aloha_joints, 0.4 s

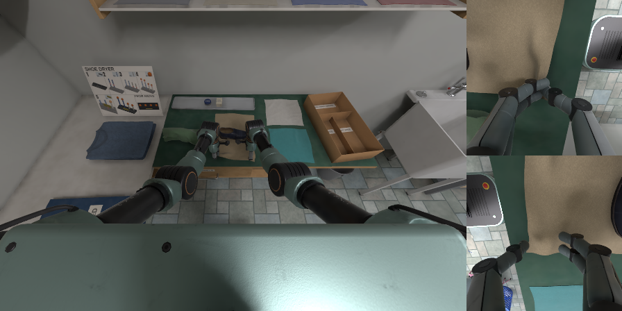R joints 37 -14 35 -12 -72 12, 578 -93 35, 2 1 -100, 100 0 2, 46, tips 0 -33 144, 12 31 148, -12 31 148. L joints 35 -13 38 -12 -73 11, 572 102 31, 2 0 -100, -100 0 -2, 0, tips 0 2 143, 12 0 143, -12 -10 146. Torso joints 889. Base. Head 0 60. Camera 122 0 813, 49 0 -87, 0 -100 0
[0.615, -0.234, 0.663, -0.202, -1.274, 0.188, 0.00, 0.000, 0.002, 0.143, 0.012, 0.000, 0.143, -0.012, -0.010, 0.146, 0.648, -0.243, 0.618, -0.201, -1.260, 0.204, 0.37, 0.000, -0.033, 0.144, 0.012, 0.031, 0.148, -0.012, 0.031, 0.148, 0.889, 0.000, 0.000, 0.000, 0.000, 1.052]

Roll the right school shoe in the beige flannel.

[0.615, -0.234, 0.664, -0.202, -1.274, 0.187, 0.00, 0.000, -0.015, 0.132, 0.012, 0.011, 0.137, -0.012, 0.009, 0.137, 0.662, -0.243, 0.602, -0.199, -1.256, 0.207, 0.34, 0.000, -0.031, 0.145, 0.012, 0.029, 0.147, -0.012, 0.029, 0.146, 0.889, 0.000, 0.000, 0.000, -0.002, 1.052]
